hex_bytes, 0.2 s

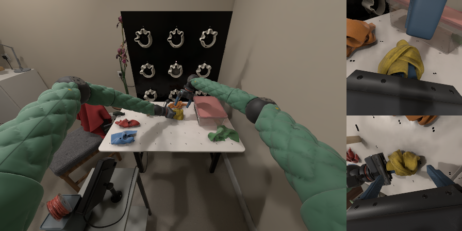R 67 533 846, -38 90 -18, 82 43 38, 110. L 45 606 832, 82 42 38, 42 0 -91, 5. Base. Head 2 36. Camera 638, 0 60 80, 100 0 0

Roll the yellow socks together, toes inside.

7F87F87F98008008000028028007FA800800800F10800800800800800
